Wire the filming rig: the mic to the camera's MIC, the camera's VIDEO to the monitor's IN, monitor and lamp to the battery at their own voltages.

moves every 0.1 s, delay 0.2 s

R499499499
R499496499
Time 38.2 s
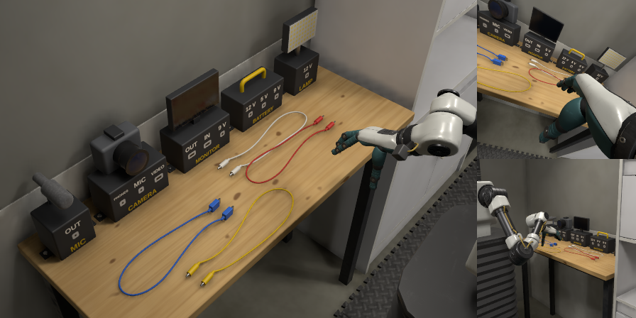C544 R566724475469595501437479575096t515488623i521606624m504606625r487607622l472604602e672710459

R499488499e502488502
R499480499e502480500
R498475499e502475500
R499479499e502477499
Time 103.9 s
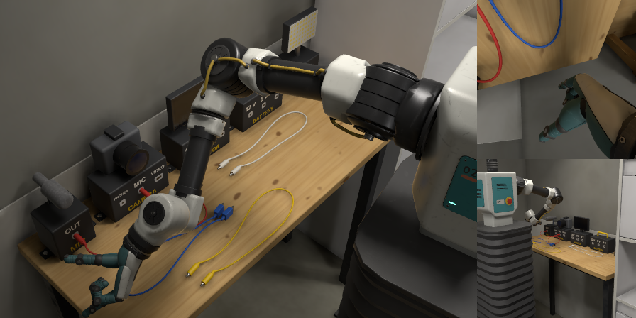C544 R424730400403519486523584451067t515491624i515602625m506544574r490540566l478539559e497656474

R509497510508514492500t500509499i500490499e497501497
R510498512509514491500t500510500i500489500e496501496
R511497512509513490500t500512500i500488500e496500495
R513497513510512489500t500511500i500488500e495500495
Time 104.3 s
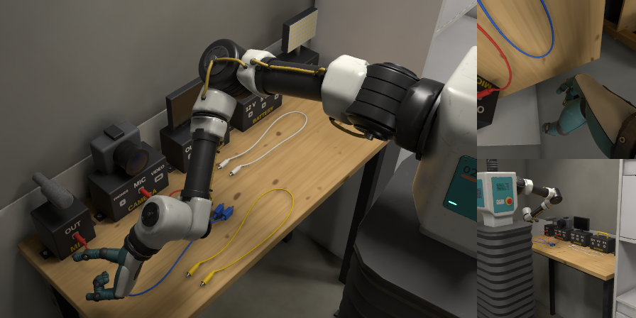C544 R427729405405529508523587455044t515505624i515586625m506544574r490540566l478539559e496656472

R514497513511510488500t500510500i500488500e496501495
R515497514511509488500t500509500i500488500e495500495
R515496514511509487500t500509500i500489500e496500495
R516496515511508487500t500510500i500494500
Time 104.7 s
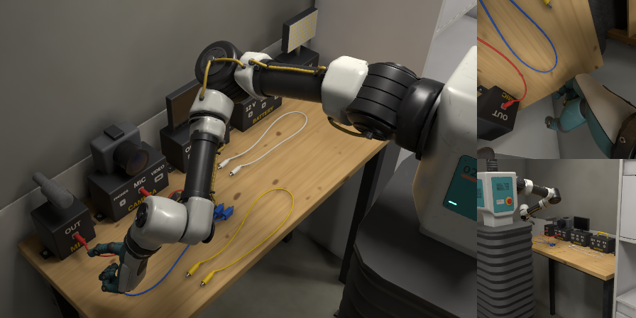C544 R432730412414542529531588465024t515518625i515571626m506544574r490540566l478539559e494656470

R517496516511507486500t500501499e493495494
R517496517511506486500t501508498i502490497m500500499r500500498l500500499
R517496517511506486500t500504500i500498500m499500500r500499500l501500500e498502497
R517496517511506485500t500503501e501507499
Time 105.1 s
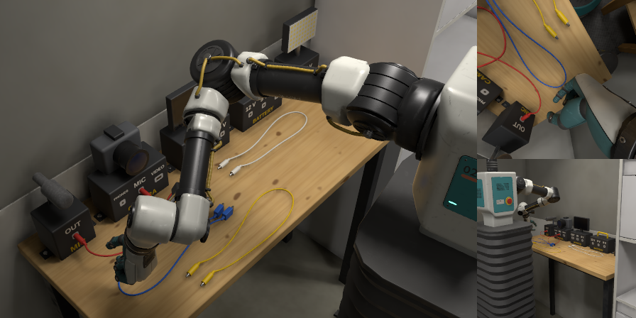C544 R440729419427552545545586475012t515526624i515563626m506544574r490540566l478539559e492654468

R518496517510505484500t499502501m500500501r500500501l500500501e500507498
R518496517509504484500t500509497i501492497m500500499r500501499l500500499
R519497518509504484500t500501500i500501500m501500500r500501500l500500501
R519499518508504484500
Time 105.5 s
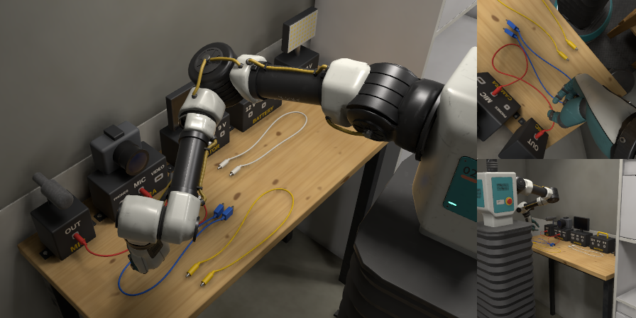C544 R448728427443558558562577484006t515531625i516561625m506544574r490540566l479539559e491655467

R520501517507504483500m500500501l500500501
R520501517506503482500
R521503517504503482500
R520505518503504482500
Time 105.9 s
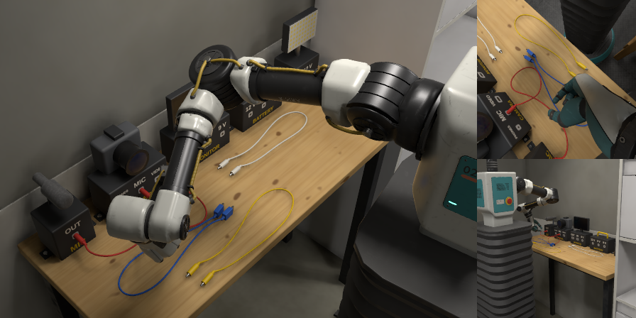C544 R457729435462563567579560488006t515532625i516561625m506544574r490541566l479539560e491656466

R521507517501505482500
R523509516500505482500
R523510516499505482500
R524512515497506482500
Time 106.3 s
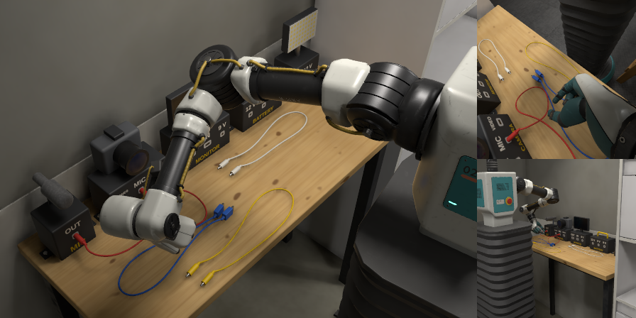C544 R466732443484569571592537485006t515532625i516561625m506544575r490541566l479539560e492656467

R524512515496507483500
R522512515495507486500
R519511513495507489500
R514507509497505492500
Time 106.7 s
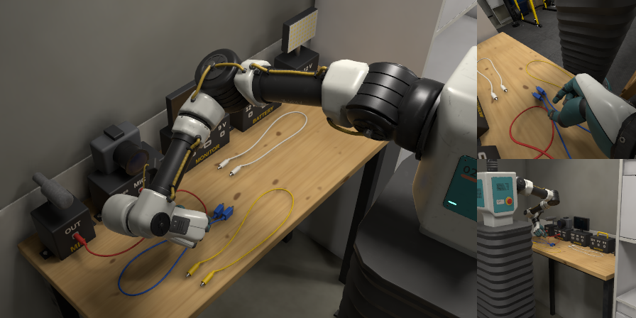C544 R477738450509573568596512475006t515532625i516561625m506544575r490541566l479539560e494659468

R509504505498503495500
R504501502
hold
R501498499500500500500
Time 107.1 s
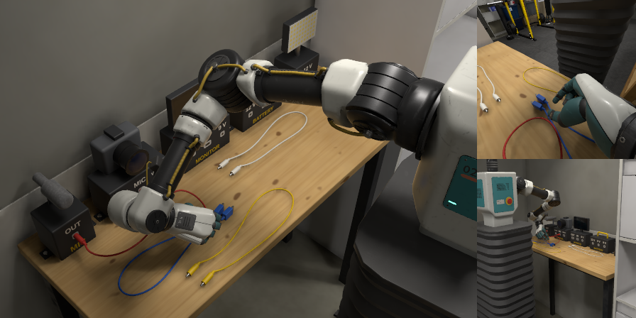C544 R483742454521575563595500468006t515532625i516561625m506544575r490541566l479539560e496660470

hold
R501499501t500502500i500499500
R503502509500502498500t501509498i501492498m500500499r500500499l500500499
R505507515500503497500t500502500i500498500r500499500
R505510514500503497500t501511497i502490497m500500498r500500499l500500499
R504511510t500499500i500501500m500500501r500500501l501500500
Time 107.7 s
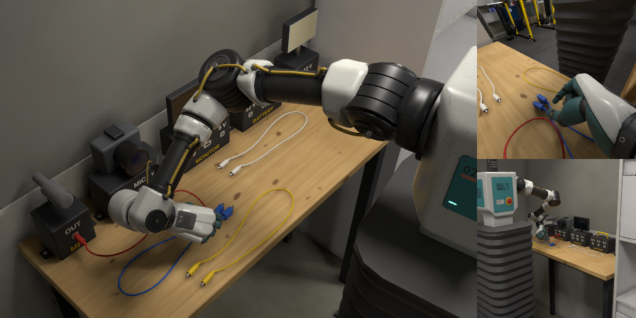C544 R483743455522575563595499467002t515534624i516559625m506544574r490541566l479539560e496661470

R503511506t500510497i501492497m500500499r500500498l501500499
R502510502t499497501i499504501m500500501r500500501l500500501
R502509501t500506498i500495498m500500499r500500499l500500499
R501507500i501495498m500500497r500500497l500500497
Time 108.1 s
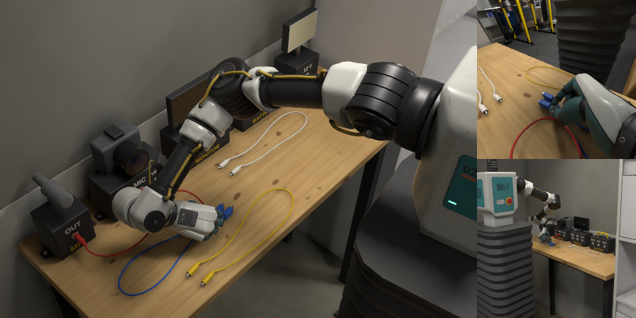C544 R485748460526574562594496465000t516540623i517554624m506544574r490540566l479539559e500667471

R501503500t500502500i500498500r500500497l501500497
Rm500500497r500500497l501500498
Rm500500497r500501498l500501498
Rt499503499i500498500
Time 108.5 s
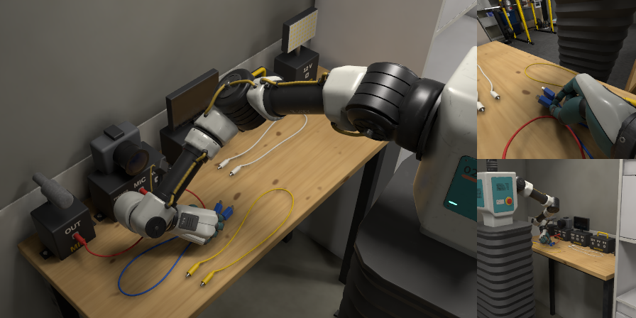C544 R485751461526574562594496465000t516541623i517553623m506544571r490540563l479539557e502672470

hold
Rt499499500i500501500m500500501r500500501l500500501
R500499501t499495501i499505501m500500502r500500502l500498503
R499500501t499492501i499507501m500500502r499501503l500499504
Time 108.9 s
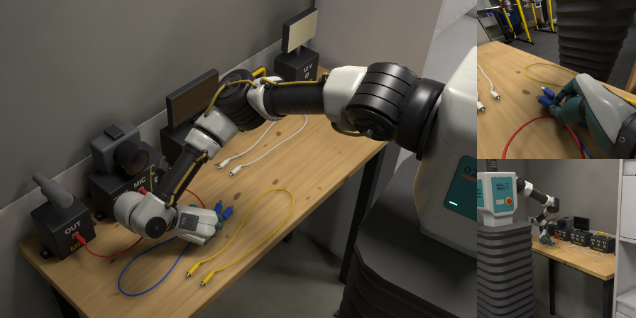C544 R485751460526574562594496465000t516541623i517553624m506544568r490541561l479540555e502672470

Rt499492501i499507501m500500502r500500502l501499503
Rt498493501i499505501m500500502r500500502
R501499500t497492501i499504501m500500502l500500501
Rm500500502r500499501
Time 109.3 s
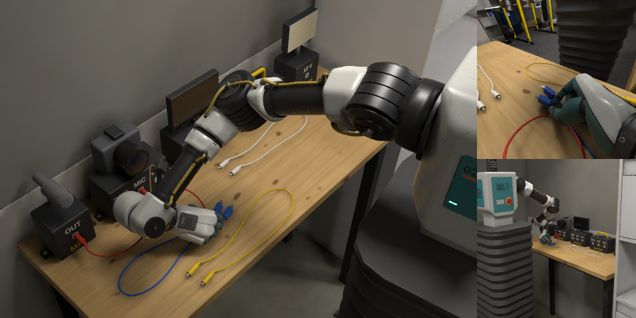C544 R484751461526574562594496465000t517537623i516559625m506544571r490541564l479539558e502672470

Rt496493502r500499501
Rt497498501i500499500
Rt499507498i501491497m500499499r500500499l501500499
Rt500515495i503483494m500500497r500500497l501500497
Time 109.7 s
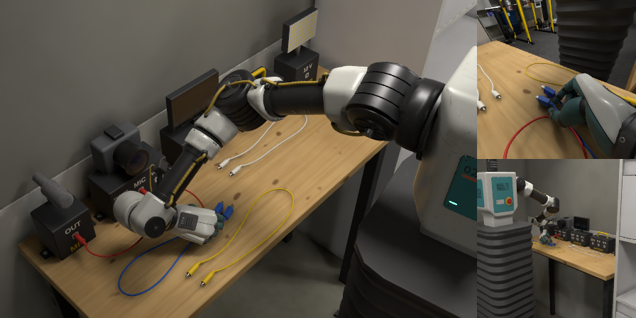C544 R484751461526574562594496465003t517534624i515561625m507544573r490540566l478539559e502672470

R503499501t498498501i500502501m500500501r500500501l501500500
R504497502i499507503l500500501
Rt497493502i499508502r500500502
Rt497494501
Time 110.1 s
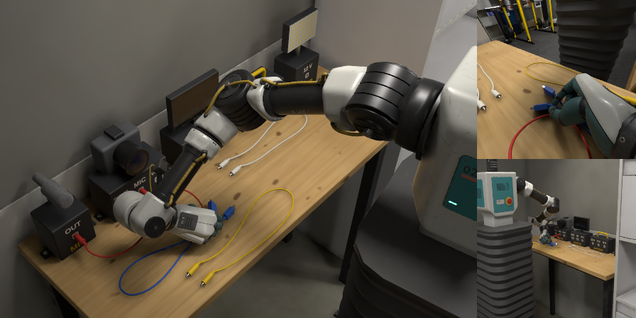C544 R484751461526574562594496465000t517538623i517555624m507544572r490540564l479539558e502672470

Rt497494501i500500499
Ri500499500
hold
Rt497495501
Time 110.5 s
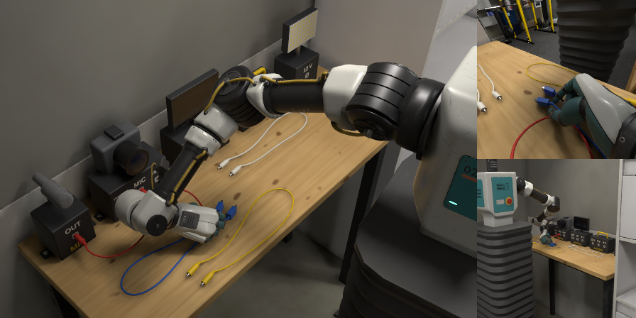C544 R485751462526574562594496465003t516534624i516562625m507544574r490540566l479539559e502670471

hold
hold
Rt498503500i500494500
Rt499504500
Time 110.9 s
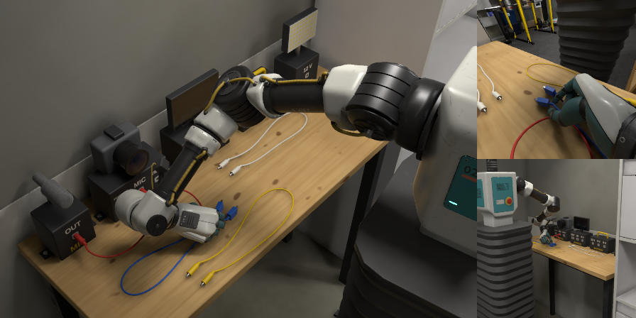C544 R485751462526574562594496465004t516534624i516561626m507544574r490540566l479539559e502670471

Rt499505500i501493500
Rt499506500i501493499
Rt499506499i501498499
Rt498507499i500499499
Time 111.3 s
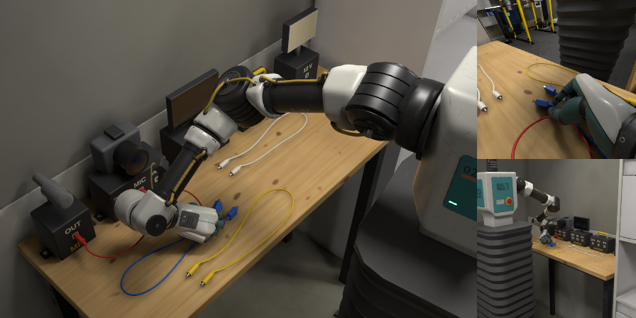C544 R485751462526574562594497465000t516536625i516556626m507544574r490540566l479539559e502670470

Rt499505499i501495499
Rt499508497i501489497m500500499r500500499l500500499
Rt499512495i502485495m500500497r500500497l501500497
R501498499r500500498l501500498
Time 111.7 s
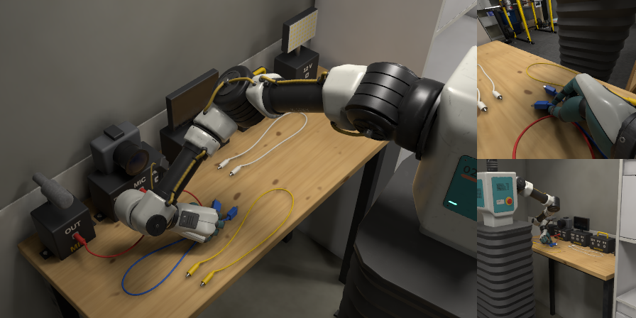C544 R485751462526574562594497465000t517539625i516556626m507544574r490540566l479539559e502670471

Rt499506498i501495498m500500499
Rt499497499i500505499m500499502r500500502l500500502
Rt498493500i499509500m500500503
Rt498492500i499509500
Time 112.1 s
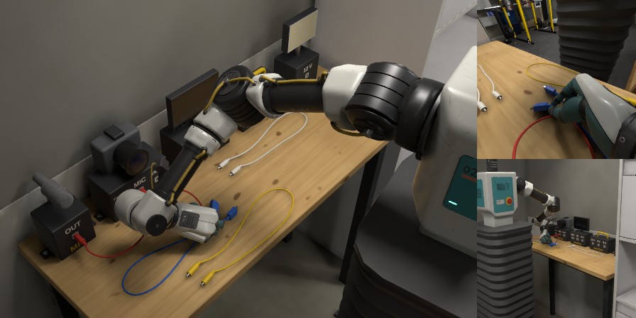C544 R485751462526574562594496465000t517538625i516553626m507544571r490540564l479539557e502670471

R501498499t499493500i499506500l500500501
Rt499494500
hold
Rt499497500
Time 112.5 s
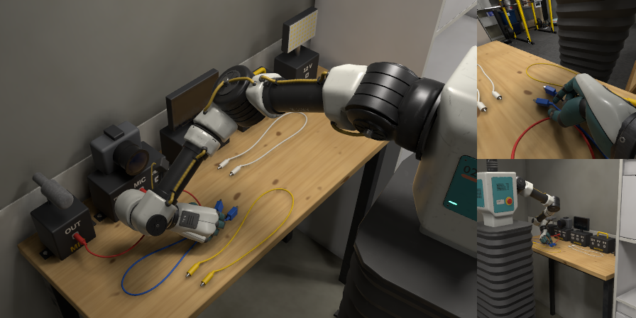C544 R485751462526574562594496465006t516532624i515562626m507544574r490540566l479539559e502670471

hold
R501496499
R500489498500502499500t498499501
R501483497500505498500t499501500
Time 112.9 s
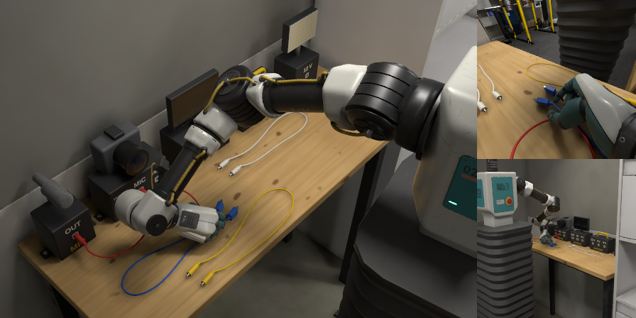C544 R485751462526574562594496465009t516530624i515563625m507544574r490540566l479539559e502670471

R506483495500510496500t500503500
R511487494499514495500
R515492493499515495500
R514496494500513496500
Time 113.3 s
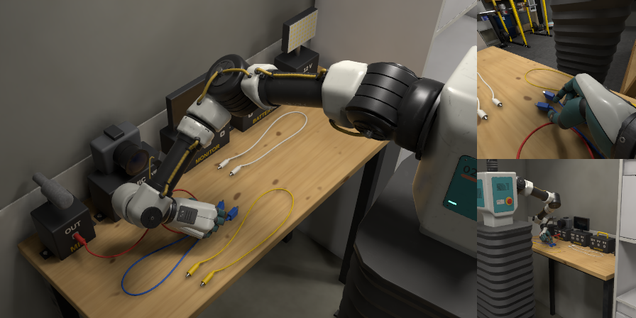C544 R486746461533573560591493458009t514530624i515563625m507544574r490540566l479539559e498663471

R509498496500507497500
hold
hold
hold
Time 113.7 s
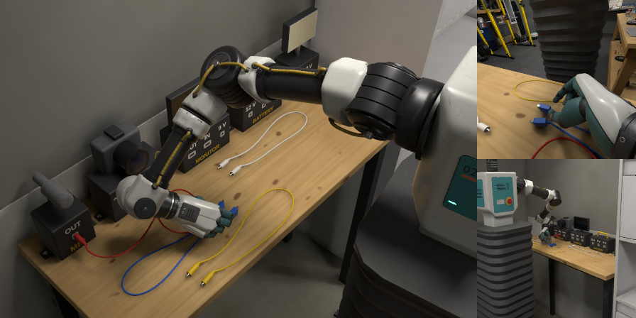C544 R492745458547571552581488443007t515531624i515563625m507544574r490540566l479539559e497660472

R497498502498494501500t501501500i500499500
R494498504497488502500t501505499i501495499m500499498r500501499l500500499
R492497505496485503500t500502500i500498500m500499500r499500500l500501500
R492498505496485503500t501505499i501495499m500500498r500500499l500500499
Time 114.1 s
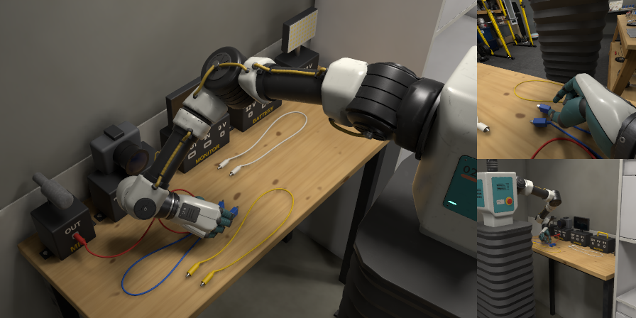C544 R491745459545572553583487446007t515532624i515562625m507544574r490540566l479539559e497660471

R494501505497488502500t500497501i500502501m500500501r500500501l500500501
R497505504498492501500
R500508503499496501500i499503501
R502509501
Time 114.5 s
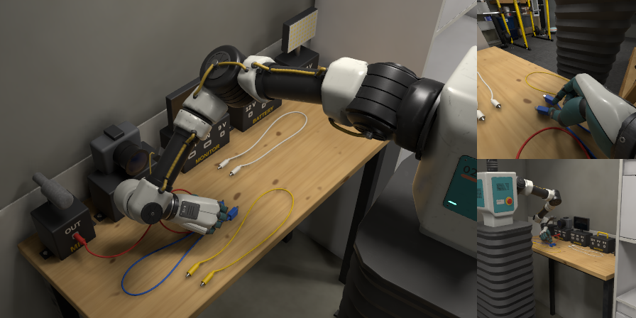C544 R487745461531576556593488465001t516535624i516558625m507544573r490540565l479539559e497659471

R503508500500499500500
R503506499
hold
hold
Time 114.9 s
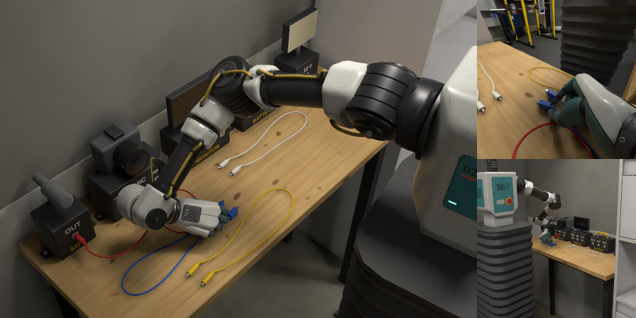C544 R487750463529577556594488469006t515532625i515561626m507543574r490540566l479539560e500666472

R501499499t499500500
hold
Rt499506500i501494500
R500499499t499505500
R500498499t499505500i501493500
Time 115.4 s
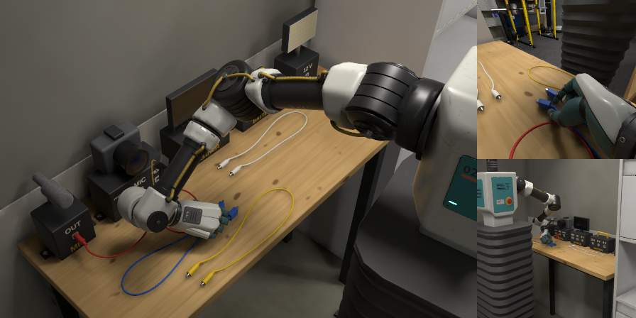C544 R487751463528577557594488469005t516532625i515561626m507543574r490540566l479539560e501668472

Rt499505500i501494500
Rt498502499i500497499
Rt499508497i501491497m500500499r500500499l500500499
Rt500513496i502486496m500500497r500500497l501500497
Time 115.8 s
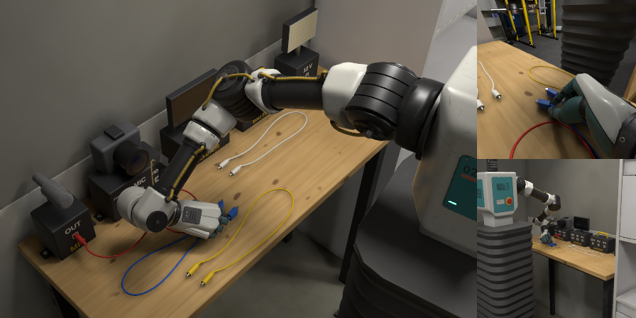C544 R487751462529577557594488469000t516537625i516556627m507543574r490540566l479539560e501668471

hold
R500498498t500508498i501492497m500500497r500500497l501501497
R498496496501498503500m500500497r500500497l500500498
R495494493503496505500m500500497r500500497l500500498
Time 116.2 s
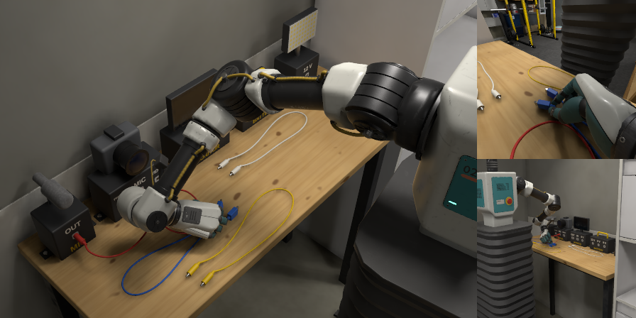C544 R487751462529577557594488469000t516537625i516554626m507543572r490540564l479539557e501668471

R491490489504493509500i501492498m500500497r500501498l500501498
R488487485504490511500
R487487485504489513500
R489488485504490513500
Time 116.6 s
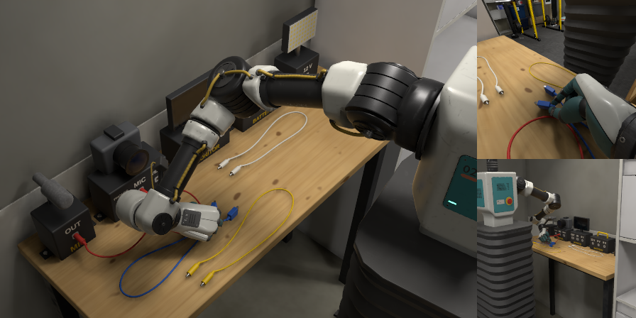C544 R483748459516577562597498476000t515537625i516555626m507543568r490541560l479540554e500665471

R490489487504490513500
R491491488503490513500
R492493490503490514500
R493494491502491514500
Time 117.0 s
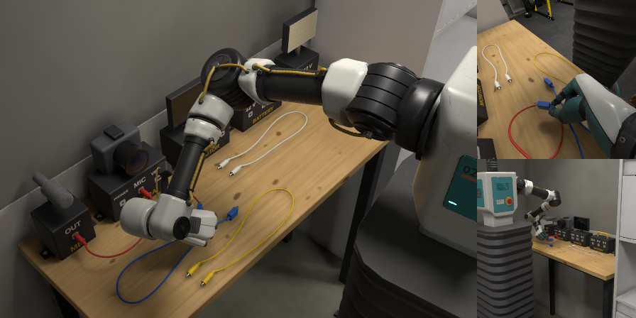C544 R477744454492574567598518492000t515537625i516554626m507543567r490541560l479541554e497660471

R495495492501491514500
R496496493501490514500
R496497494501490514500
R496498495500490513500
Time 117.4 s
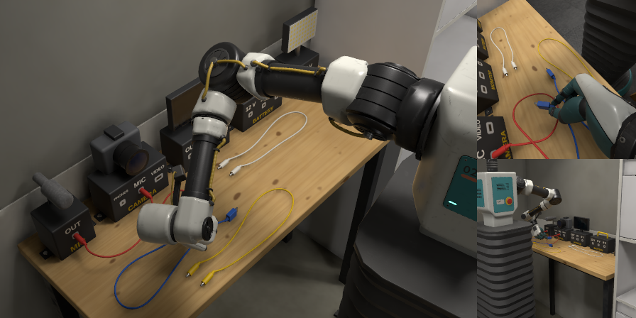C544 R473742450467568566592539506000t515537625i516554626m507543567r490541560l479541554e496657472

R497499496499491513500
R497499498499491514500
R497499499499491514500
R497499500498491513500
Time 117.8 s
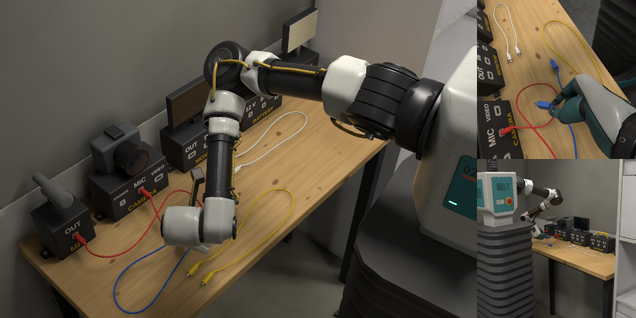C544 R470741449445559559581556518000t515537625i516554626m507543567r490541560l479541554e498658474

R498499501498492513500e508498508
R498498500498492512500
R499498501498493510500e513505510
R499498500499494508500e512504508
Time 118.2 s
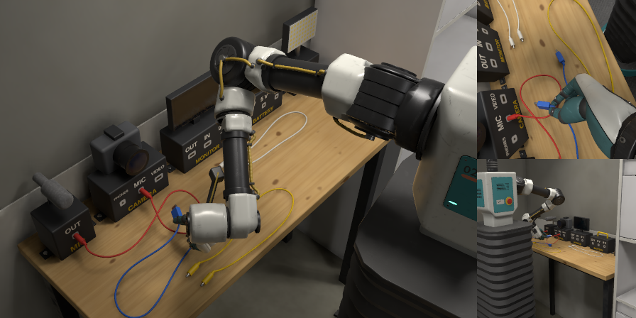C544 R468741449428548550565571525000t515537625i516554626m507543567r490541560l479541554e501657477

Re507503505
R500499499500499501500e501500501
Re499498500
Re499499500
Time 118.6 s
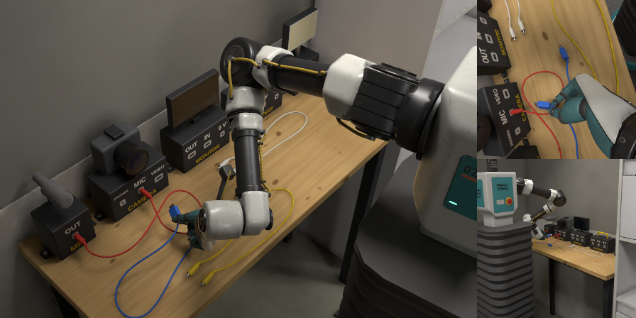C544 R468741449421542544557577528000t515537625i516554626m507543567r490541560l479541554e506659481

Re500500500
Re499500500
R501499498e504506501
R501500497e508510503
Re506508502
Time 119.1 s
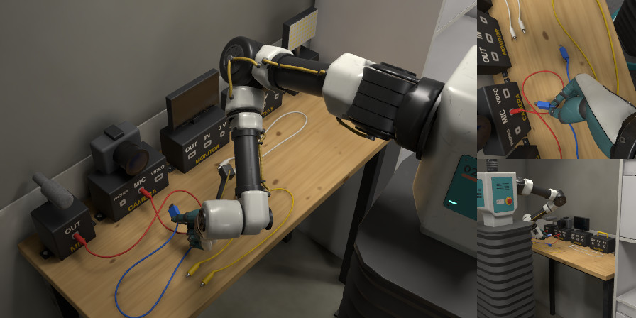C544 R467740449421542544557577528000t515537625i516554626m507543567r490541560l479541554e506658481

hold
hold
R499499497
R498499496 B499500498
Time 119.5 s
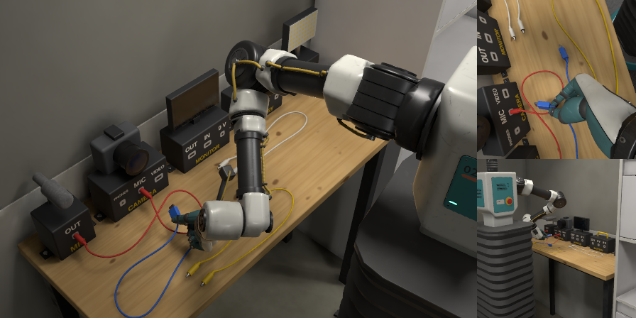C544 R468741449421542544557577528000t515537625i516554626m507543567r490541560l479541554e508661481

R497498493500499500500 B498500496
R497498491500498500500 B496500494
R495499488500498501500 B495501493
R494499486500498501500 B494501491
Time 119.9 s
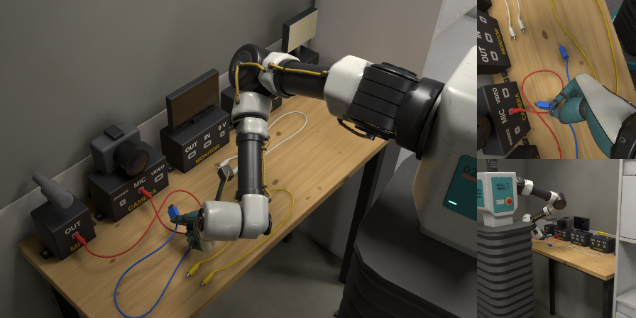C544 R467741449421543544557577528000t515537625i516554626m507543567r490541560l479541554e511664482

R493498483501498500500 B493500489
R491498481501497500500 B492500487
R489499479500497500500 B491501486
R488499477500497501500 B490501484
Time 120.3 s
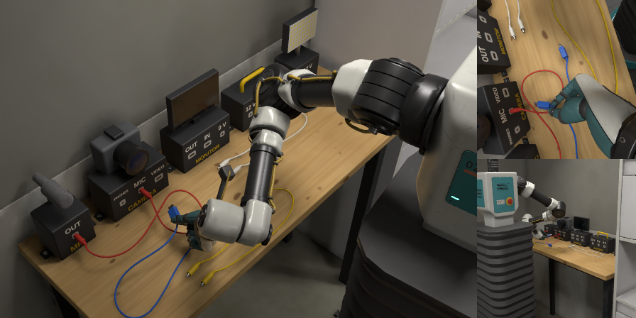C544 R467741449421542544557577528000t515537625i516554626m507543567r490541560l479541554e524679483

R488499474500496501500 B489501483
R487499472500496500500 B488501481
R486498471500496500500 B488501481
R485498469500495500500 B487501479
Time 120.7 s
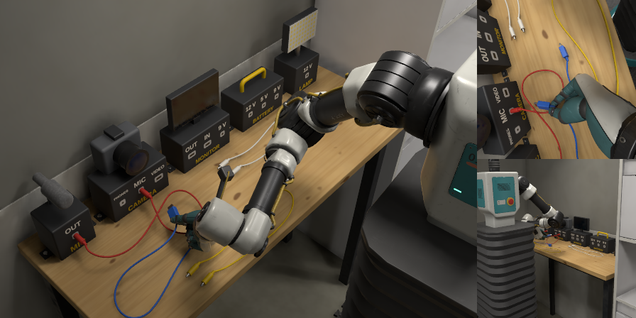C544 R467741449421542544557577528000t515537625i516554626m507543567r490541560l479541554e536694479

R485499469501495501500 B486502478
R484499468501495501500 B486502478
R484498466500495500500 B486501477
R484498465500495500500 B485501476
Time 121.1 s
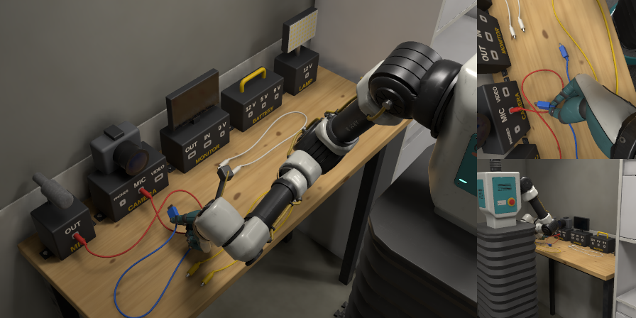C544 R467741449421542544557577529000t515537625i516554626m507543567r490541560l479541554e546705470

R483499466500495500500 B485502476
R483499466500495500500 B485502477
R484498466500495501500 B485501477
R483499465500495501500 B485501476
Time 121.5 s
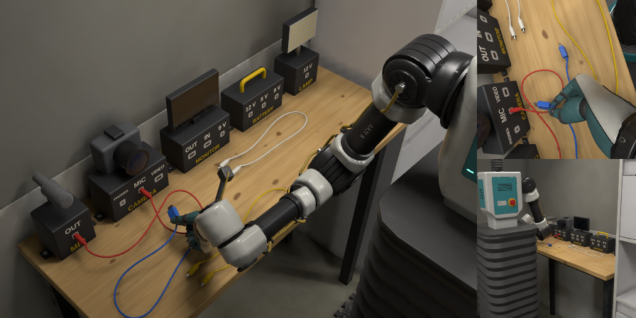C544 R467741448421542544557577529000t515537625i516554626m507543567r490541560l479541554e553711460

R483499466500495500500 B485501476
R484498467500495500500 B485502477
R485498468500495500500 B486502478
R486498468500495500500 B486501478
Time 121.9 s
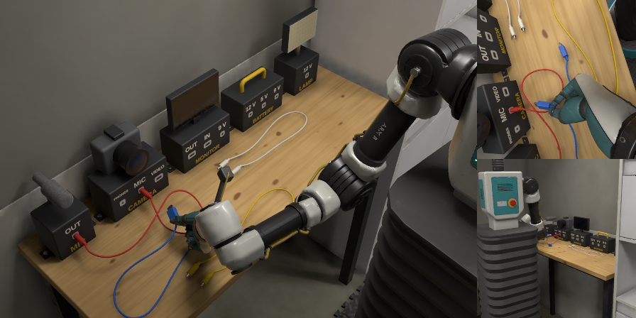C544 R467741448421542544557577529000t515537625i516554626m507543567r490541560l479541554e557712452

R486498470500496501500 B487501479
R486499473500496500500 B488501480
R487499474500496500500 B488501481
R488498475500496500500 B489501483
